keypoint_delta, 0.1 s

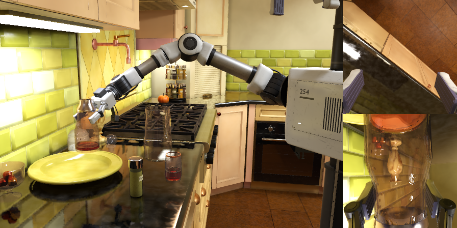R -303 234 1070, -48 46 -75, 84 -1 -54, 65. L 221 -64 556, 0 100 0, 48 0 -88, 96. Camera 451, 0 20 98, 100 0 0

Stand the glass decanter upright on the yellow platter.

R468530508513501492489502509 L500500500500500500500499500
